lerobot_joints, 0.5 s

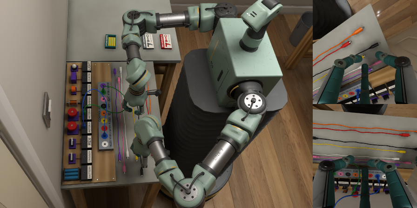R joints 81 8 -87 103 -137 115 172, 413 43 130, 0 -1 -100, 43 90 -1, 30, tips 0 -38 146, 13 8 146, -13 8 146. L joints 78 51 -95 125 -137 104 133, 390 238 79, 0 5 -100, -1 100 5, 30, tips 0 37 147, 14 -8 147, -13 -8 147. Torso joints 389. Base. Camera 534 718 1297, -16 -51 -85, -99 10 12
{"right_j1.pos": 80.8, "right_j2.pos": 7.9, "right_j3.pos": -87.2, "right_j4.pos": 103.1, "right_j5.pos": -137.0, "right_j6.pos": 114.9, "right_j7.pos": 172.2, "right_grip.pos": 21, "right_thumb_x.pos": 0.0, "right_thumb_y.pos": -37.6, "right_thumb_z.pos": 146.5, "right_index_x.pos": 13.2, "right_index_y.pos": 8.0, "right_index_z.pos": 146.3, "right_middle_x.pos": -13.1, "right_middle_y.pos": 8.0, "right_middle_z.pos": 146.5, "left_j1.pos": 78.0, "left_j2.pos": 51.1, "left_j3.pos": -94.6, "left_j4.pos": 125.0, "left_j5.pos": -137.5, "left_j6.pos": 103.6, "left_j7.pos": 133.0, "left_grip.pos": 21, "left_thumb_x.pos": 0.0, "left_thumb_y.pos": 37.4, "left_thumb_z.pos": 146.8, "left_index_x.pos": 13.6, "left_index_y.pos": -8.1, "left_index_z.pos": 146.8, "left_middle_x.pos": -13.3, "left_middle_y.pos": -7.8, "left_middle_z.pos": 146.5, "t1.pos": 389.2, "forward.pos": 0.0, "left.pos": 0.0, "turn_left.pos": 0.0}

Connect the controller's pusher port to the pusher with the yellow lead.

{"right_j1.pos": 78.9, "right_j2.pos": 27.3, "right_j3.pos": -91.2, "right_j4.pos": 117.0, "right_j5.pos": -137.2, "right_j6.pos": 109.8, "right_j7.pos": 158.2, "right_grip.pos": 21, "right_thumb_x.pos": 0.0, "right_thumb_y.pos": -37.9, "right_thumb_z.pos": 146.3, "right_index_x.pos": 13.3, "right_index_y.pos": 8.6, "right_index_z.pos": 146.2, "right_middle_x.pos": -12.8, "right_middle_y.pos": 8.2, "right_middle_z.pos": 146.4, "left_j1.pos": 73.5, "left_j2.pos": 43.6, "left_j3.pos": -95.1, "left_j4.pos": 120.2, "left_j5.pos": -141.2, "left_j6.pos": 102.1, "left_j7.pos": 137.2, "left_grip.pos": 21, "left_thumb_x.pos": 0.0, "left_thumb_y.pos": 37.3, "left_thumb_z.pos": 146.8, "left_index_x.pos": 13.2, "left_index_y.pos": -8.2, "left_index_z.pos": 147.0, "left_middle_x.pos": -13.0, "left_middle_y.pos": -7.7, "left_middle_z.pos": 146.4, "t1.pos": 389.4, "forward.pos": 0.1, "left.pos": 0.1, "turn_left.pos": 0.0}
